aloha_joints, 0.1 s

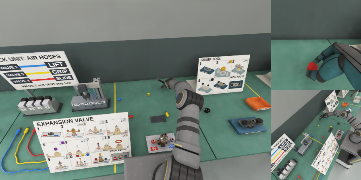R joints 26 68 19 60 -51 15 73, 700 -157 38, 29 29 -91, 70 -71 0, 9, tips 13 25 104, 13 55 105, 5 37 55. Torso joints 586. Base. Camera 20 150 739, 69 -8 -72, -11 -99 0
[0.455, 1.185, 0.325, 1.044, -0.884, 0.255, 1.274, 0.11, 0.013, 0.025, 0.104, 0.013, 0.055, 0.105, 0.005, 0.037, 0.055, 0.586, 0.000, 0.000, 0.000]

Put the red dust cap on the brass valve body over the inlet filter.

[0.660, 1.147, 0.590, 1.182, -0.892, 0.254, 0.936, 0.00, 0.013, 0.030, 0.103, 0.014, 0.050, 0.104, 0.005, 0.037, 0.055, 0.586, 0.000, 0.000, 0.000]
